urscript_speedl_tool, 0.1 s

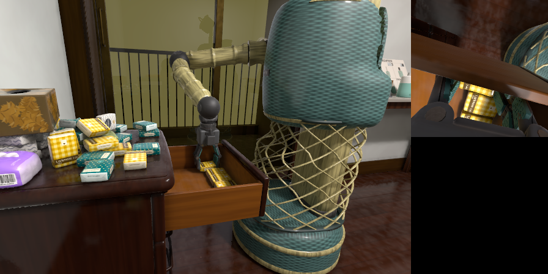R 18 355 798, 0 100 0, 96 0 27, 68. Base. Camera 872, 1 29 96, 100 -3 0

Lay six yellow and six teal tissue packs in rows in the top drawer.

speedl(in_tool([-0.001, -0.003, 0.022, 0.00, 0.00, 0.00]), a=5)
rq_move(71)
set_base([0.000, 0.000, 0.00])
